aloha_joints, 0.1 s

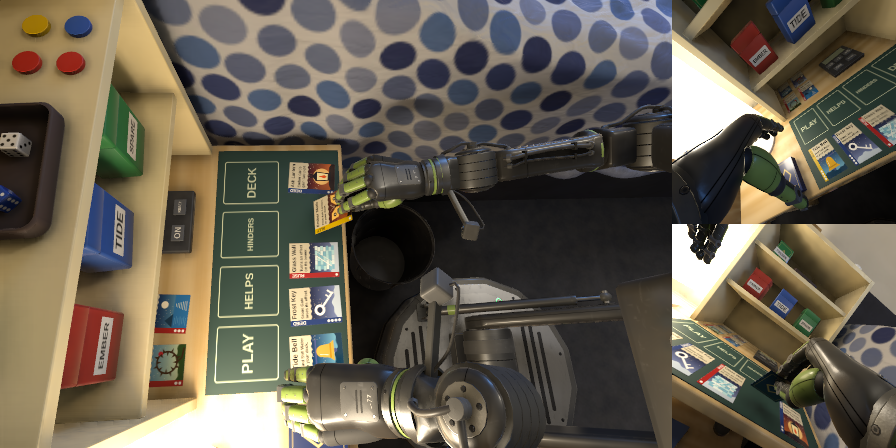R joints -37 29 10 120 3 -2 26, 387 -316 81, 71 8 -70, 70 6 71, 0, tips 15 40 123, 21 51 125, 4 51 125, -13 48 122, -27 50 109. L joints 81 11 -91 111 44 -97 98, 422 -49 179, 0 0 -100, -100 0 0, 96, tips 15 12 123, 21 -106 124, 4 -106 125, -13 -107 122, -28 -104 102. Torso joints 268. Camera 456 -87 690, -8 -31 -95, -100 5 7
[1.405, 0.188, -1.588, 1.937, 0.764, -1.690, 1.707, 1.00, 0.015, 0.012, 0.123, 0.021, -0.106, 0.124, 0.004, -0.106, 0.125, -0.013, -0.107, 0.122, -0.028, -0.104, 0.102, -0.644, 0.502, 0.168, 2.097, 0.057, -0.036, 0.459, 0.00, 0.015, 0.040, 0.123, 0.021, 0.051, 0.125, 0.004, 0.051, 0.125, -0.013, 0.048, 0.122, -0.027, 0.050, 0.109, 0.268]

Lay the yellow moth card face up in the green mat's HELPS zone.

[1.405, 0.189, -1.588, 1.938, 0.764, -1.690, 1.707, 1.00, 0.015, 0.012, 0.123, 0.021, -0.106, 0.124, 0.004, -0.106, 0.125, -0.013, -0.107, 0.122, -0.028, -0.104, 0.102, -0.506, 0.421, 0.088, 2.089, 0.011, -0.151, 0.415, 0.01, 0.016, 0.046, 0.121, 0.020, 0.046, 0.123, 0.004, 0.050, 0.124, -0.013, 0.048, 0.122, -0.027, 0.051, 0.109, 0.268]
